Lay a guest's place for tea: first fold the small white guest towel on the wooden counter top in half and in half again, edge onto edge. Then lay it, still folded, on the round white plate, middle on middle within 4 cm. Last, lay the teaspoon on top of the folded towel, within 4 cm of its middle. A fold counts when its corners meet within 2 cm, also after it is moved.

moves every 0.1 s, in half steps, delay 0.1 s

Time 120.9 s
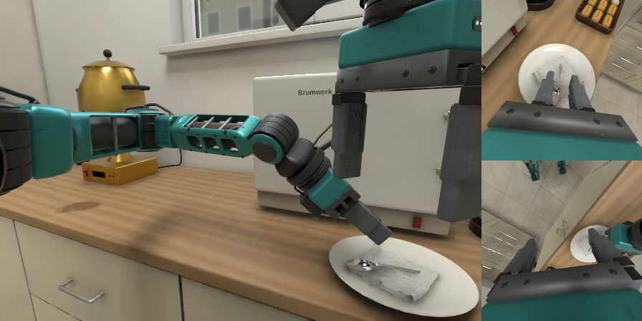C513 R527521304500600500467500594094e530476231 L545548344574566491488501401039e441513389

L449452508
L463466506
L482482502
hold
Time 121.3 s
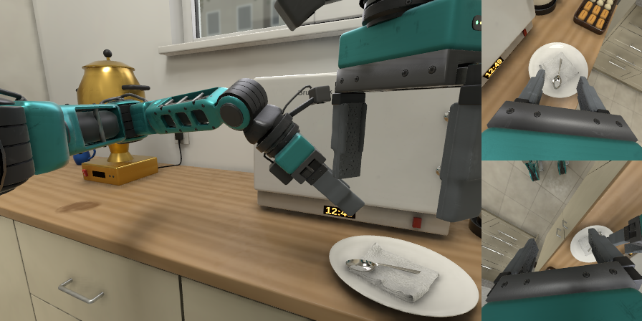C513 R527521304500600500467500594094e530476231 L535538345574567491488500401060e433510389

L500500500
hold
hold
hold
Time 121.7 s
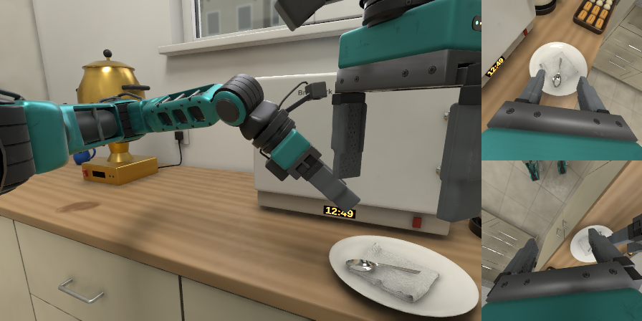C513 R527521304500600500467500594094e530476231 L535538345574567491488500401060e433510389

hold
hold
hold
hold
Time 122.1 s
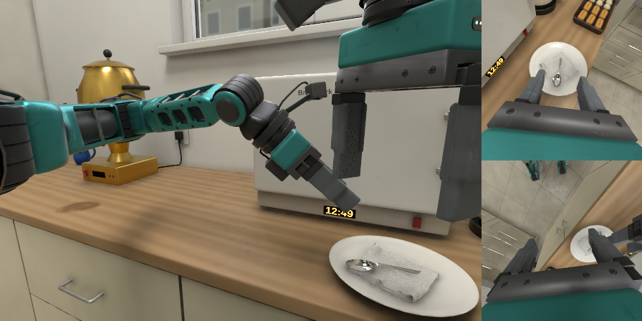C513 R527521304500600500467500594094e530476231 L535538345574567491488500401060e433510389

done
